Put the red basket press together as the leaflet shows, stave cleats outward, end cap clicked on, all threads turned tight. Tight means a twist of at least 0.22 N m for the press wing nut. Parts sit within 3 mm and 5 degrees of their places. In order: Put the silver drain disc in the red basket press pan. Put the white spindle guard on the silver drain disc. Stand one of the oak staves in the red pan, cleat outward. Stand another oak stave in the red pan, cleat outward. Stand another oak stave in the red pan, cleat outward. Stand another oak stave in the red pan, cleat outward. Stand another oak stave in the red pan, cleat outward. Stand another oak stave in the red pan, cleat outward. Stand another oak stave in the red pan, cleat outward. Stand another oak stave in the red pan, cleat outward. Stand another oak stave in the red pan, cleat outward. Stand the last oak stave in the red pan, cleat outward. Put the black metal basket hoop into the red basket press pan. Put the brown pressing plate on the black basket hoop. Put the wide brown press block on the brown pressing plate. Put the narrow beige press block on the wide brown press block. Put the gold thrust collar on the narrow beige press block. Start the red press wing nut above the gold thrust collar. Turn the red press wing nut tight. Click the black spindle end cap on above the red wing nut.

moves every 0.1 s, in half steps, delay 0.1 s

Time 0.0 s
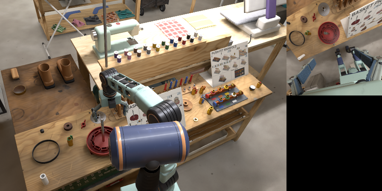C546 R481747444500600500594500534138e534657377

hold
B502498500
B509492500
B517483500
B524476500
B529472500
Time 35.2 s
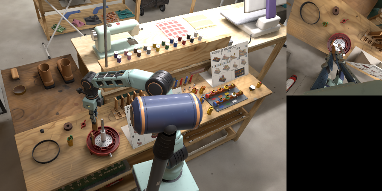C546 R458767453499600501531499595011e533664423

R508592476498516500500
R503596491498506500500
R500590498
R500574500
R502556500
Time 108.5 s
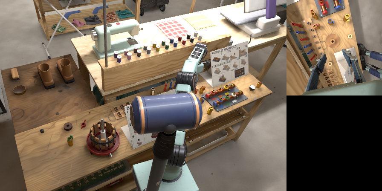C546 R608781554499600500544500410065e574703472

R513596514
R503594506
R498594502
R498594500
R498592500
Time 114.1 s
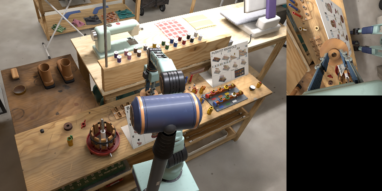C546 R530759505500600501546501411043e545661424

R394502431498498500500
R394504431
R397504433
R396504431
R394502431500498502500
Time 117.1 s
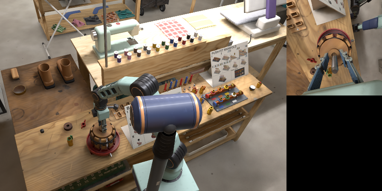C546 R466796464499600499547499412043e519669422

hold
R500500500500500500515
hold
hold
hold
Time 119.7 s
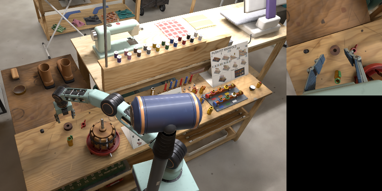C546 R404817491491598517588500548079e485721442

R500556502
R500528502500500502500
R500510502
hold
hold
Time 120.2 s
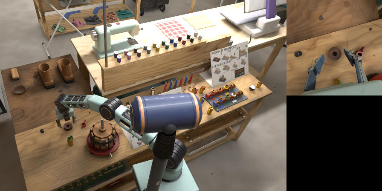C546 R404830492490598517587500549079e483729443

R500512500500500500495
R498524502500500500490
R499530504
R501526504
R500514502
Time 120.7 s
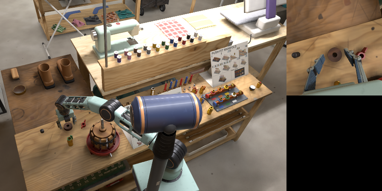C546 R404834492491598517587500549079e483732443

hold
hold
R500500500500500500476
hold
hold
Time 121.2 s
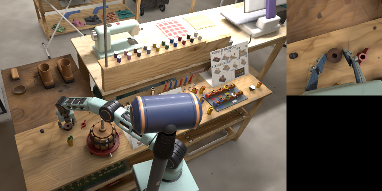C546 R404836492490598517587500549063e482734443

hold
hold
hold
hold
hold
R500470500
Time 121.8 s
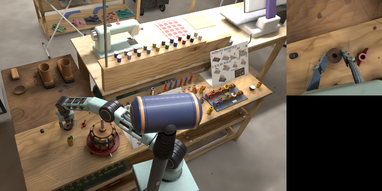C546 R404836492490598517587500549054e482734443

R502436500
R506412497
R513406494498498500500
R521402490498496500500
R530400487500494498500
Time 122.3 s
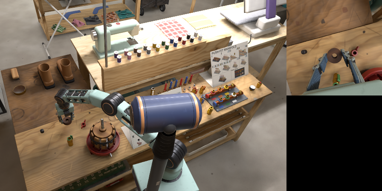C546 R405816492489598517587501550054e486720443

R539400481500492498500e546408494
R551400477498490498500e558406494
R561404475498490498500e565406487
R568406470498488498500
R573410467498486498500
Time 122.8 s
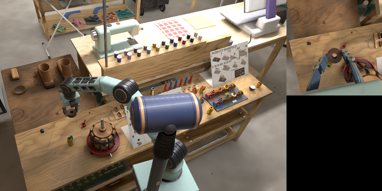C546 R419789486487598517582501557054e500693440

R579416464498486498500
R586426460499484496500
R592436457499482496500
R598454454498480498500
R603470453498480498500
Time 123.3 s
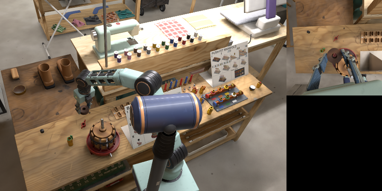C546 R442768475485598515572500569054e523670429

R598484456498482498500
R584492461498484498500
R564506470498488498500
R541514481498492498500
R521512490
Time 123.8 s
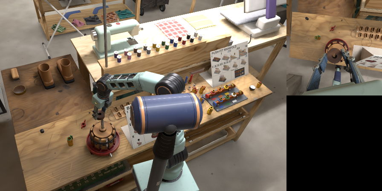C546 R465766464483598512561501579054e542659414

R506504499500498498500
hold
hold
R502508500
R502516498502500500500
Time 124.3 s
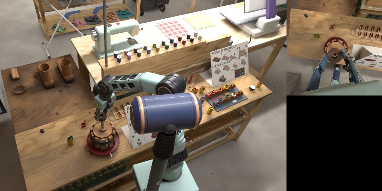C546 R466767464484598512560500580054e543659413

R502518500
R500518500
R500522500
R500528500
R500544500
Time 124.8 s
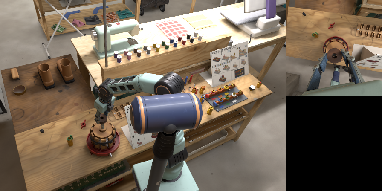C546 R467773463484598512560500580054e541659415

R500560500
R500562498
R500556498
R502544500
R500530500
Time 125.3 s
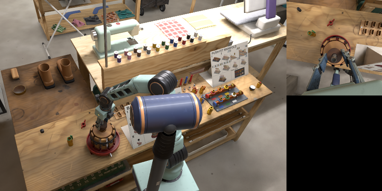C546 R467789463484598512560500580054e536662422

R500514500
hold
hold
R502500500500500500516
hold
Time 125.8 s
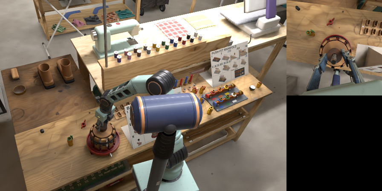C546 R466791463484598513560500580054e534663424

R500500500
hold
hold
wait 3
R500468500
R500436502
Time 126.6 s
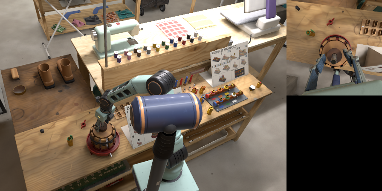C546 R466791463484598513560500580070e534663423

R501414504
R501410508498502500500
R511414527498506498500
R521426549496512499500
R532460576494520499500
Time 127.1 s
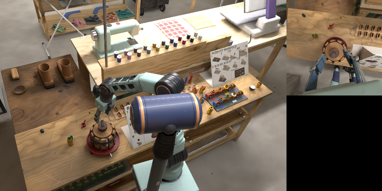C546 R468770466484598513562500579070e542659414

R542496598494524499500
R545528606494526499500
R547544605494528499500
R546548601494526499500
R551550603495526497500
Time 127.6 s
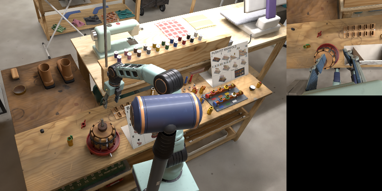C546 R478769491487599509578504563070e541663427

R556550600495528497500
R561550593498528498500
R571550589498528498500
R574550582496528499497
R581550579495530497500
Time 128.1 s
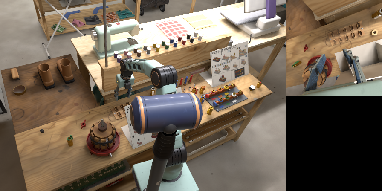C546 R495783517491599506591506541070e540673446

R588550572497528496500
R590548563498528498500
R596548558497528496500
R599548552497526496500
R604548547497526496500
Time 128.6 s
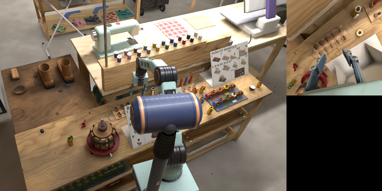C546 R522798538496600503599504512067e546688463

R605548544499528496500
R601550545499526496500
R593558542499524496500
R582568536499522496500
R559578524500516498500
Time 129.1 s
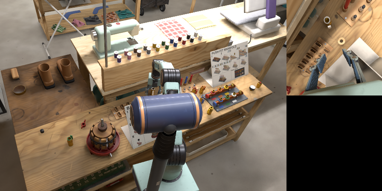C546 R547811549498600501599502490067e553699472

R537582516500510498500
R518570509
R507554503
R502528500
hold
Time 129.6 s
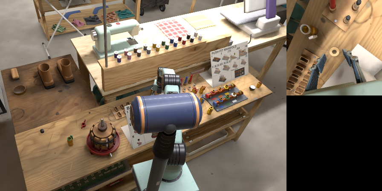C546 R556830553500600499598500481067e557714479

hold
hold
hold
R500512500500500500493
R500522500500500500487
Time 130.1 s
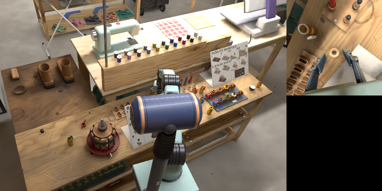C546 R557831553500600500598500481067e557714479

R500526502
R498520502502500502500
R500514500
hold
hold
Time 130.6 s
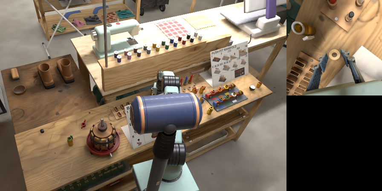C546 R557837553499600501598501481054e557717480

R500498500500500500476
hold
hold
hold
hold
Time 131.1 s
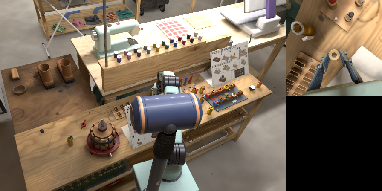C546 R557836553499600501598501481040e557717480

hold
hold
hold
R491470497
R478440492
R447430477e479442475
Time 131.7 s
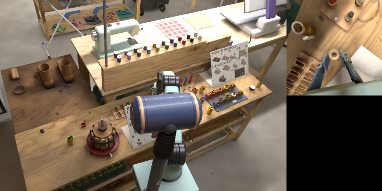C546 R556834553499600501598501481038e557715480

R418438464498498498500
R405442458498496498500
R399442457
R401444457498498500500
R401446455498498500500
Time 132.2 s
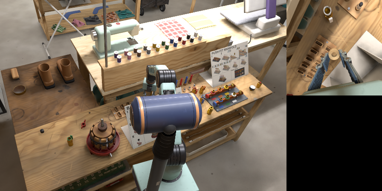C546 R535817544500600501599500483038e546699471

R402444452
R405444448500496500500
R410442441
R414442436
R421442431498498502500
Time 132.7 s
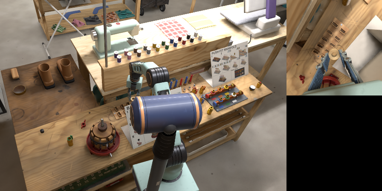C546 R508801530500600501599500485038e535686458

R424442424498496502500
R431440419498496500500
R436440414
R442442411498498500500
R447444406498496500500
